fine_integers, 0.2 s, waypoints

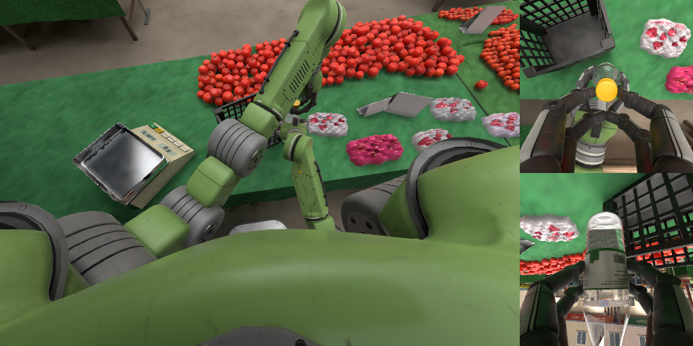R 510 -201 950, 77 -18 -61, 23 97 0, 52, tips 19 -34 146, 18 33 146, -18 32 146, -18 -34 146. L 490 -201 1066, 4 -1 -100, -1 -100 1, 24, tips 18 20 146, 18 -20 146, -18 -5 141, -18 5 141. Camera 89 -11 1537, 36 -5 -93, -15 -99 0
50975,-20076,94990,2538,22101,-1310,5164,1866,-3427,14589,1842,3337,14611,-1842,3239,14626,-1842,-3398,14611,49032,-20068,106634,31272,-191,561,2366,1831,1957,14565,1842,-2009,14589,-1842,-508,14114,-1842,494,14077

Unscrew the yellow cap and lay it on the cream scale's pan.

50935,-20101,95058,2609,22041,-1292,3708,1847,117,13220,1942,-1571,12207,-1742,-1577,12220,-1742,1586,12215,49224,-20814,106790,30412,6968,543,875,1880,-764,13259,1842,1818,12494,-1842,1644,12792,-1842,-1561,12818
